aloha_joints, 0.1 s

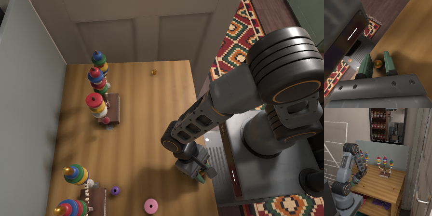R joints -2 30 132 37 59 16, 294 105 23, -50 50 -70, 71 70 -1, 30. Torso joints 429. Base. Camera 478 187 716, -9 -43 -90, -99 9 6
[-0.035, 0.522, 2.296, 0.647, 1.031, 0.283, 0.32, 0.429, 0.000, 0.000, 0.000]

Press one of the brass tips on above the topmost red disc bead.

[-0.035, 0.521, 2.297, 0.647, 1.031, 0.283, 0.00, 0.429, 0.000, 0.000, 0.000]
